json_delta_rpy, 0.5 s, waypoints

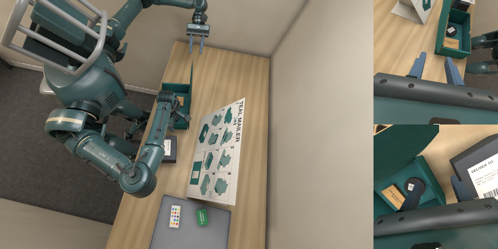R 383 -89 892, 12 -2 -99, -27 -96 -1, 62. L 466 276 994, -3 -76 -65, -100 2 1, 40. Base. Camera 426 -426 1655, 2 40 -92, 100 5 4

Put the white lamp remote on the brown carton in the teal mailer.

{"right": {"position": {"x": 15.5, "y": -172.5, "z": -3.4}, "rotation": {"roll": -0.8, "pitch": 0.9, "yaw": -31.3}}, "left": {"position": {"x": -0.1, "y": 0.2, "z": 0.2}}, "base": {"forward": 0.0, "left": 0.1, "turn_left": 0.0}}
